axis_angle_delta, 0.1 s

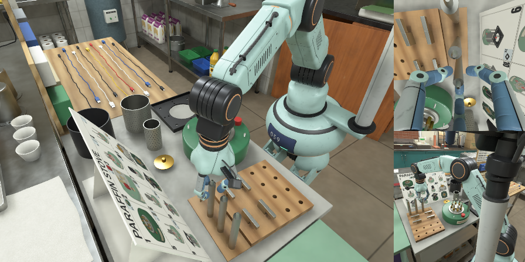R 545 177 126, -1 0 -100, 78 -62 0, 28, tips 0 -22 146, 19 11 146, -19 11 146. Base. Camera 789 478 627, -43 -64 -64, -83 56 0

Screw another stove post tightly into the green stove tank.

position: 0.0 0.0 -0.5; gripper: 1.9; thumb: 0.0 0.5 -0.1; index: -0.6 -0.3 -0.2; middle: 0.6 -0.4 -0.2
base: 0.0 0.0 0.0
